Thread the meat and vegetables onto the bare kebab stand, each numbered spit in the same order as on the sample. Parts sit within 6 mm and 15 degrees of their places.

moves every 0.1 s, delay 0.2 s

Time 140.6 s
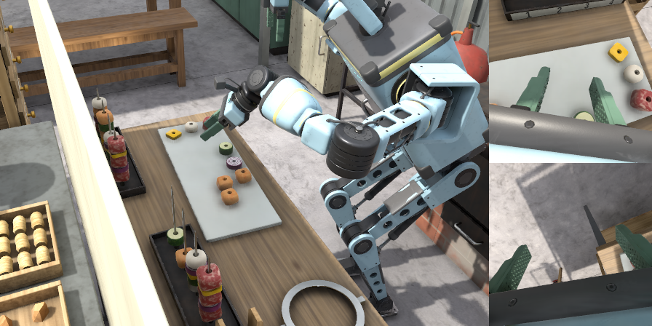C537 R530660633501600501519501402110e538635703 L480691541430571509513500599052e558656473

L500510555500509500500e478505531
L500512551501508500500e481505530
L499515544501507500500e484506529
L499516529
L500514515
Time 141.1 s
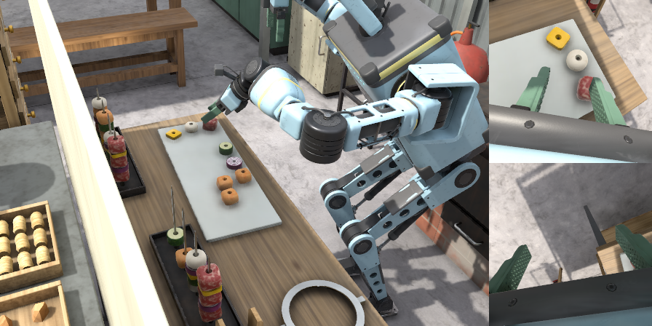C537 R530660633501600501519501402110e538634703 L480697570433571521529500596052e547660489

L501508505
hold
hold
hold
hold
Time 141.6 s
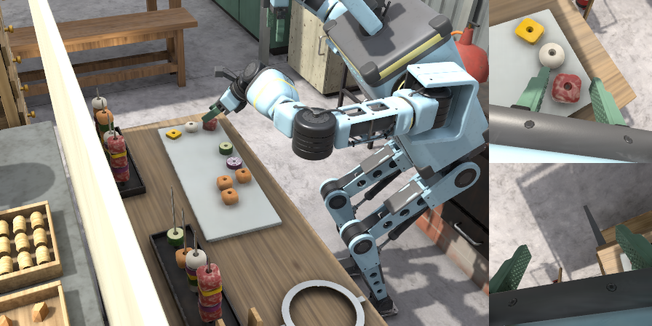C537 R530660633501600501519500402110e538634703 L480701576433571522531500595052e546662492

L499502500500498500500
L499504500500496500500
L500505500
L500506500
L500506500500499500500
L500506500
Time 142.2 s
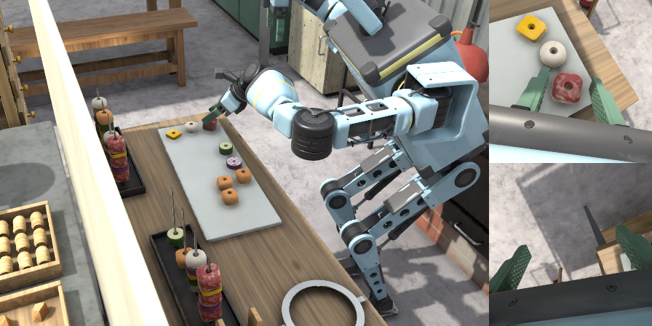C537 R530660633501600501519500402110e538634703 L480703576432571520528500596052e545663493

L500505500
L500506500
L500506500
L500506500
L500505500500500500497
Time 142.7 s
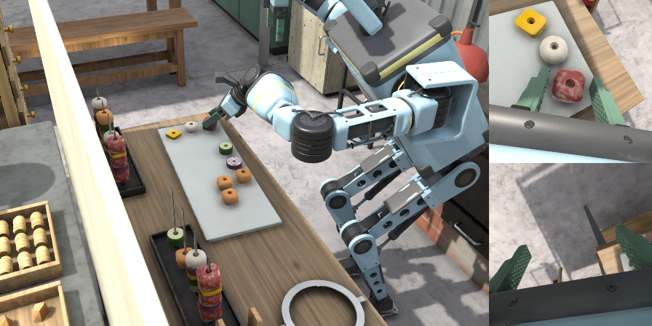C537 R530660633501600501519500402110e538634703 L480706576432571519527500596052e545665494

L500505500500500500496
L500506500
L500506500500500500497
hold
L500501499500500500497
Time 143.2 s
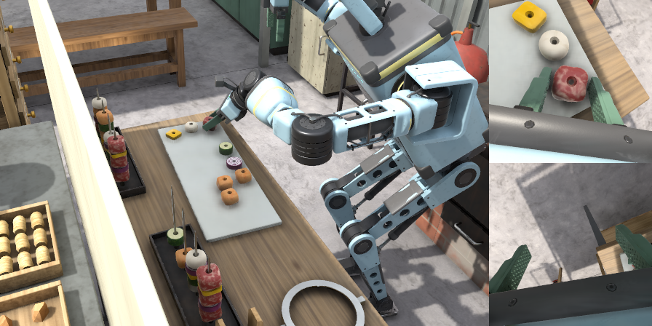C537 R530660633501600501519500402110e538634703 L480709576432571519527499596045e545667494

hold
L500500500500500500497
hold
L500500500500500500497
L500499500
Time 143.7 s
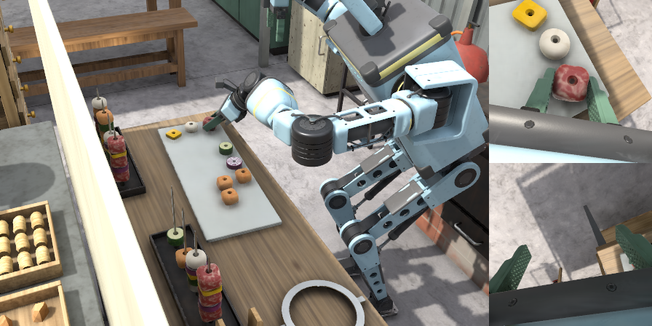C537 R530660633501600501519500402110e538634703 L480710576432571519527499596040e545667494

L500494500
L500485499
L500472496e500481498
L500461490500498500500e502475495
L500463475500495500500e508478484
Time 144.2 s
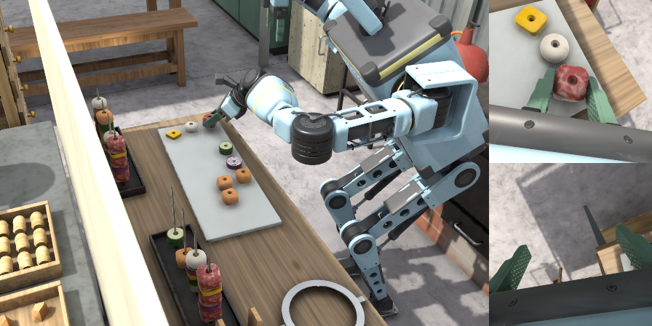C537 R530660633501600501519500402110e538635703 L480703575432571519527499596038e545663493

L499472458500493500500e514485474
L498481448500492500500e518491469
L498484445500491500500e521492468
L499485446500491500500e522492470
L499485445499490500500
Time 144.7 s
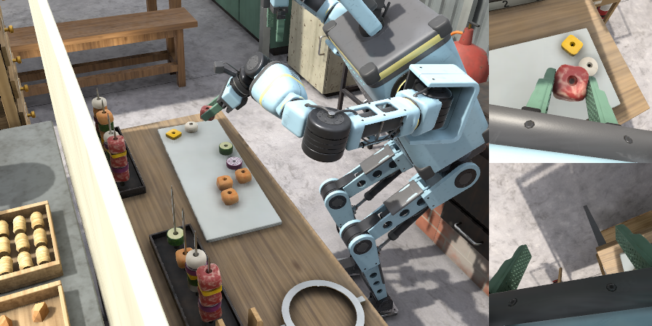C537 R530660633501600501519500402110e538635703 L479689553430571511514499599038e553655480

L499487445499490500500
L498486445500490500500
L498485445500489500500
L499485445500489500500e522492481
L499486445500489500500
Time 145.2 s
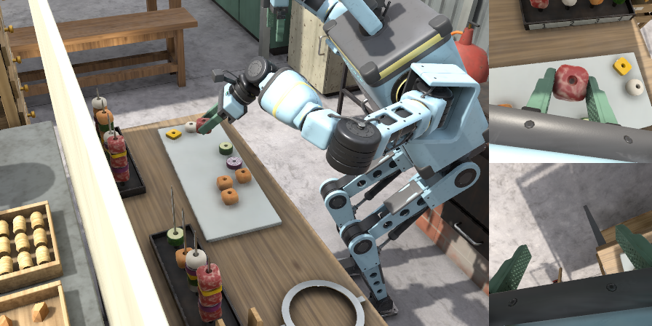C537 R530660633501600501519500402110e538634703 L478681524429571497496500600038e565653466

L499486445500489500500
L499486445500489500500
L499485445499490500500
L499485445499490500500
L499486446500491500500e516495492
